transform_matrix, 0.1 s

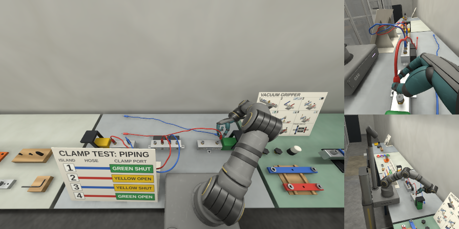R 358 -122 130, -75 20 -64, 26 96 -1, 3, tips 13 28 104, 13 49 105, 5 38 52. Base. Camera 18 158 700, 66 0 -75, -1 -100 0
matrix: -0.612 0.264 -0.746 0.358 0.177 0.964 0.196 -0.122 0.771 -0.012 -0.637 0.130; gripper: 0.003; thumb: 0.013 0.028 0.104; index: 0.013 0.049 0.105; middle: 0.005 0.038 0.052
base: 0.000 0.000 0.000

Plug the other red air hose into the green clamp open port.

matrix: -0.625 0.264 -0.734 0.358 0.137 0.964 0.229 -0.123 0.768 0.043 -0.639 0.126; gripper: 0.000; thumb: 0.013 0.039 0.100; index: 0.015 0.037 0.102; middle: 0.005 0.037 0.053
